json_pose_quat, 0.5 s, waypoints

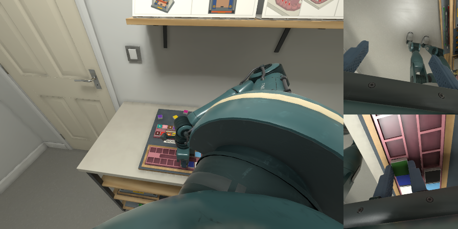R 225 -337 42, -12 3 -99, 50 -86 -9, 27. L 347 350 357, 0 0 -100, 0 -100 0, 110. Base. Head -52 41. Camera 81 -66 589, 47 -59 -66, -78 -62 0
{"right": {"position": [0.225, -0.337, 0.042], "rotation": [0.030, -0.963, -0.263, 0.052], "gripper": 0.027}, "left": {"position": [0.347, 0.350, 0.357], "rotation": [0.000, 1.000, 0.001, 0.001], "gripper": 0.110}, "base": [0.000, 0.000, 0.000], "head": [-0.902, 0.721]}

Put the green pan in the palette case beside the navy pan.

{"right": {"position": [0.223, -0.337, 0.036], "rotation": [0.001, -0.965, -0.263, 0.001], "gripper": 0.000}}
